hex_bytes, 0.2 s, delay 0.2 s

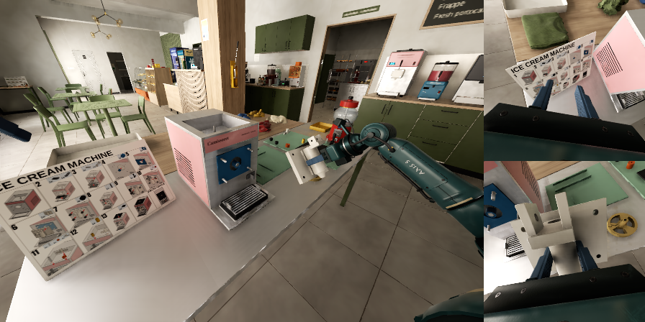R 271 302 522, -43 71 56, 82 5 57, 44. L -471 118 303, -13 77 63, 98 0 20, 43. Base. Camera 530, 0 50 86, 100 0 0

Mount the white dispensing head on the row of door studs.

800800800800800800B1A8008008008008008009C07C08497F1
